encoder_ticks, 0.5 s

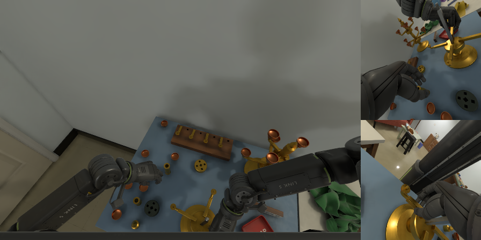R joints 60 46 -124 124 -102 46 95, 147 -128 131, 1 7 -100, -92 40 2, 8, tips 12 30 104, 20 50 105, 5 50 105, -8 35 47, -18 35 43. L joints -7 42 -33 130 -136 62 156, 292 99 182, 0 0 -100, -34 94 0, 18, tips 12 -24 105, 20 -55 106, 5 -54 106, -9 -34 55, -18 -33 50. Torso joints 930. Base. Head 0 54. Camera 125 0 790, 58 0 -81, 0 -100 0
2730,2575,633,3458,889,2567,3130,8,12,30,104,20,50,105,5,50,105,-8,35,47,-18,35,43,1964,2525,1673,3528,501,2757,3818,18,12,-24,105,20,-55,106,5,-54,106,-9,-34,55,-18,-33,50,930,0,0,2048,2049,2667

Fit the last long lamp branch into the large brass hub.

2713,2564,635,3436,879,2558,3147,0,13,41,100,19,43,103,6,44,103,-9,36,47,-18,35,43,1964,2526,1673,3528,501,2757,3818,18,12,-23,105,20,-55,106,5,-54,106,-9,-34,55,-17,-33,50,930,0,0,2048,2050,2667
